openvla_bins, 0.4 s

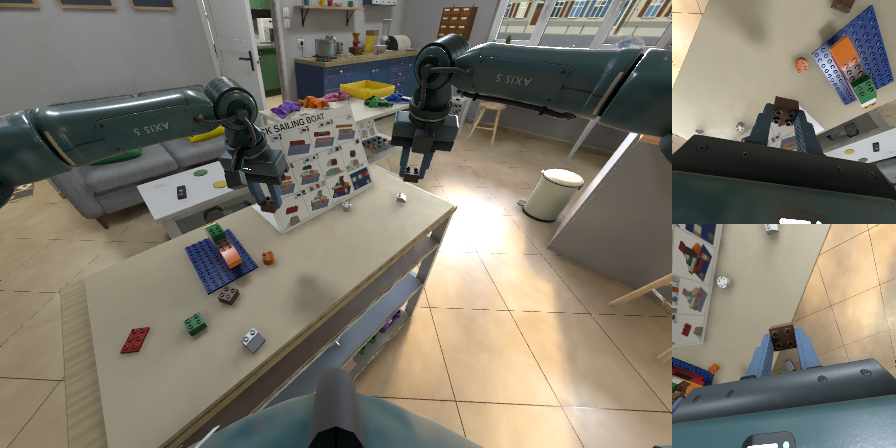R 167 -116 530, 4 61 79, 97 16 -17, 30. L -146 -51 528, 6 62 79, -97 -15 19, 30. Base. Head 0 40. Camera 504, 0 -76 -64

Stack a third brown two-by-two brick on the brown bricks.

128 128 128 128 128 128 0 128 128 128 128 128 128 0 129 124 134 128 128
